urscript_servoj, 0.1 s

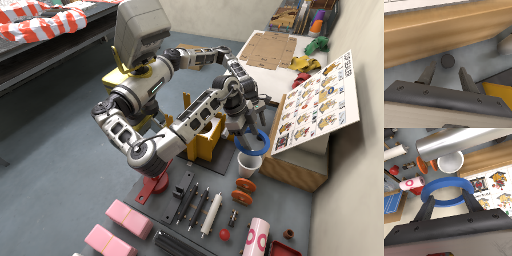R joints 100 24 -75 91 70 -97 -114, 544 -82 258, 52 -2 -86, 4 100 1, 66. L joints 76 53 -84 103 67 -54 24, 548 182 61, 51 -30 -81, -50 -87 1, 56. Torso joints 257. Base. Camera 565 -502 749, -34 58 -74, 89 46 -5
servoj([1.7399, 0.4259, -1.3120, 1.5959, 1.2252, -1.6861, -1.9925]) # right
rq_move(101) # right
servoj([1.3315, 0.9258, -1.4596, 1.7897, 1.1742, -0.9369, 0.4263]) # left
rq_move(126) # left
set_torso([0.257])
set_base([0.000, 0.000, 0.0000])

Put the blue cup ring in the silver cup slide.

servoj([1.8246, 0.4005, -1.3155, 1.7106, 1.3125, -1.7791, -1.8100]) # right
rq_move(93) # right
servoj([1.3298, 0.9257, -1.4605, 1.7899, 1.1715, -0.9352, 0.4277]) # left
set_torso([0.258])
set_base([0.000, 0.000, 0.0003])
